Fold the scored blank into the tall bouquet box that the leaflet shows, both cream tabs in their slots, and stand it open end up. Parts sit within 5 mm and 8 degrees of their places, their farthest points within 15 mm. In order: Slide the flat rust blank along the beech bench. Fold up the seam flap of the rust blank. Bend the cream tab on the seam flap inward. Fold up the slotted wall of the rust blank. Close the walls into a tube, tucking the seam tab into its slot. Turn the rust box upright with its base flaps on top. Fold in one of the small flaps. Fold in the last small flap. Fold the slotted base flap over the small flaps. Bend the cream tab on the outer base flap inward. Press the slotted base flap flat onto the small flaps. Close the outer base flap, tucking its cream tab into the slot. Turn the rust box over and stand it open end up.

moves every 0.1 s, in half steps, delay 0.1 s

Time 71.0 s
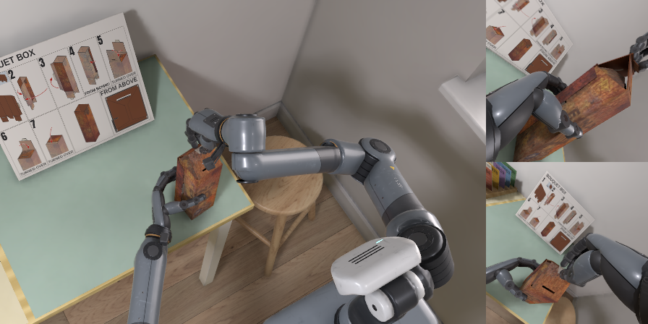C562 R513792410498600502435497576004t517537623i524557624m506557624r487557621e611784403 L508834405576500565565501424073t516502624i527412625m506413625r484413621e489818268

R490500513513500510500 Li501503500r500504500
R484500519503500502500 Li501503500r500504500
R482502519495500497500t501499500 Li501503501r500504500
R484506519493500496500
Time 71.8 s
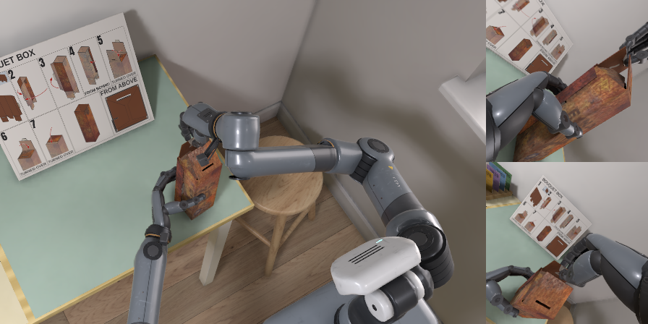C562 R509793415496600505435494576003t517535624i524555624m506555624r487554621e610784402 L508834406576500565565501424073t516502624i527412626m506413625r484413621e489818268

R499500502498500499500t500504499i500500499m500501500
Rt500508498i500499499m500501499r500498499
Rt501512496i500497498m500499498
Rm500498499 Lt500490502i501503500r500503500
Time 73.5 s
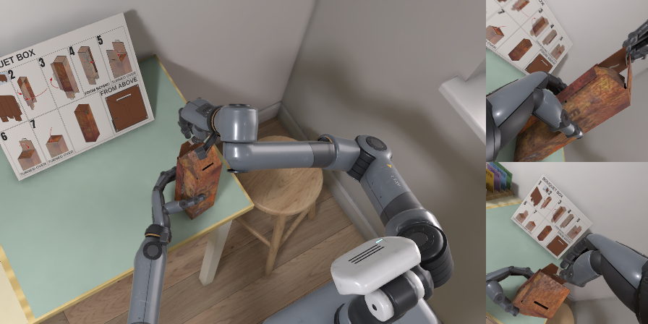C562 R508790415498600502435497576002t517536624i524554624m506555624r487554622e608782403 L508834406576500565565501424074t517502625i527412626m506413625r484413621e489818268

R500482500i500505500r499507499
R500490500m500503501 Li501503500r499503500
Rt500499500i500502501r500502500
Rm500501500
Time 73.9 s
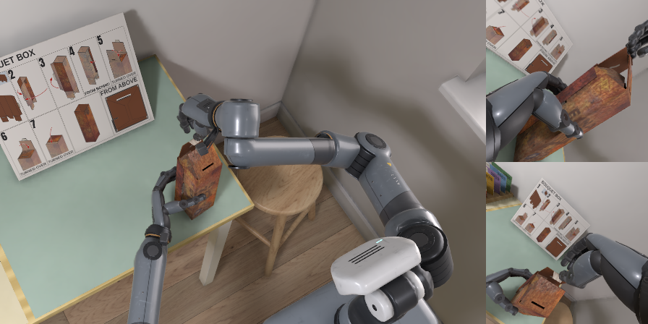C562 R508786415498600502435497576010t517533624i525560624m506560624r486561621e606780404 L508834406576500565565501424074t517502625i527412626m506413625r484413621e489818268

Ri500501500
hold
R498502499502500501500t500497500i500503500m500503500r500502500
R492500490509502508500t500492500i501508500m500508500r499507500
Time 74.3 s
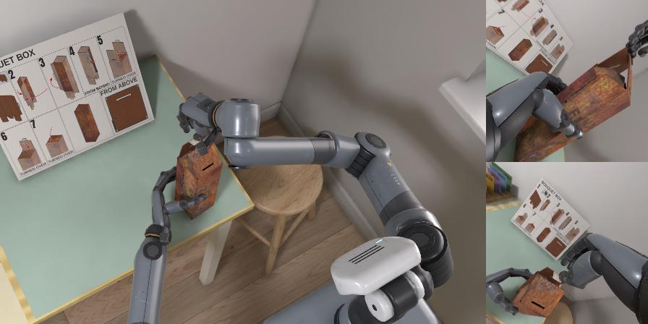C562 R508786415498600502435497576012t517533623i525561624m506561624r486562621e606780404 L508834406576500565565501424074t517502625i527412626m506413625r484413621e489818268

R485502477517502515500t500487500i501513500m500513500r499512500e510506499
R487514467522500518500t500489500m500511500e512514495
R491528464520500517500r499507500
R499542474511500509500
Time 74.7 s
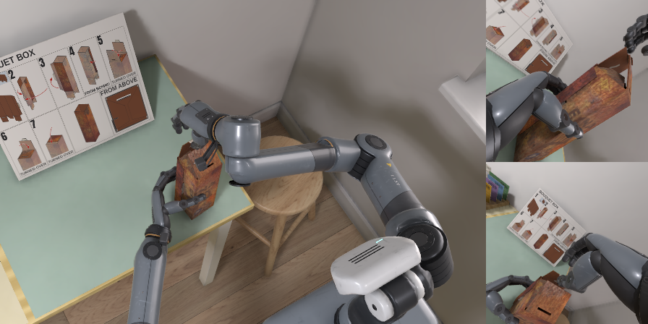C562 R506787411489598513437483576034t517522624i526573624m506573624r485572621e608782403 L508834406576500565565501424074t517502625i527412626m506413625r484413621e490818268

R503548488
R502548497
R502544501500500500500
R503536499
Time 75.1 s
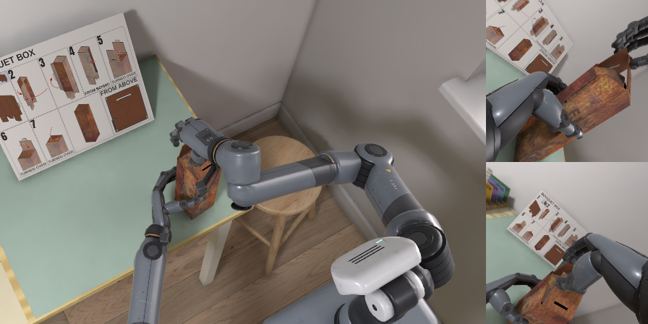C562 R506796407485597518438476575039t516519623i526574624m506575624r485575621e611788401 L508834406576500565565501424074t517502625i527412626m506413625r484413621e490818268

R504532498
R507520492
R510510487t500498500
R512504484498500499500 Li501503500r499503500
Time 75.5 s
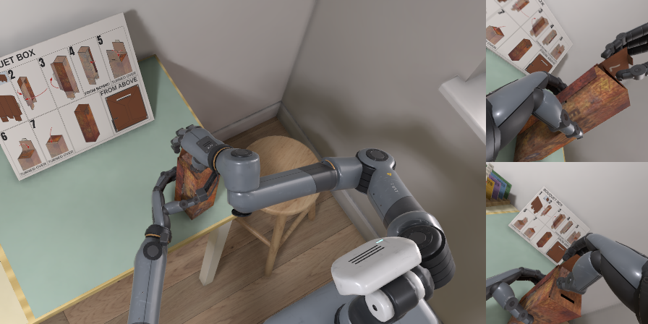C562 R507802406485597518438476575038t517520623i526574624m506575624r485575621e614791399 L508834405576500565565501424074t517503625i527412626m506413625r484413621e490818268

R514504485497500498500e508498502 Li501502500r499503500
R513504487495500497500m500499500 Li501502500r499503500
R510502487494500494500t500496501
R510500487494500494500 Li501502500r499503500
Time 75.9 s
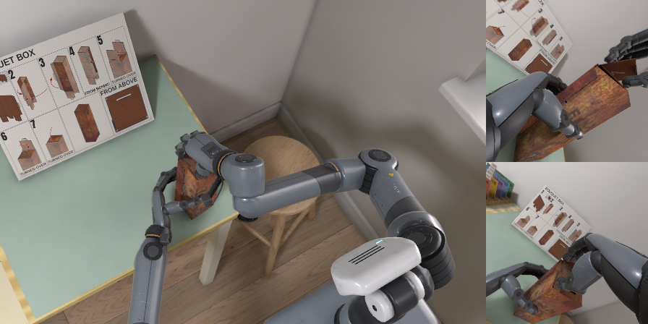C562 R509803403486598516438479575039t517521623i526575625m506577625r485576621e615791400 L509834405576500565565502424074t516503624i527412626m506413625r484413621e490818268

R510500487m500497499 Li501502500r499503500
R513500489497500498500t500501500m500496500 Li501503500r499503500
R517500494495500497500m500496500 Li501502500r499503500
Li501502500r499503500
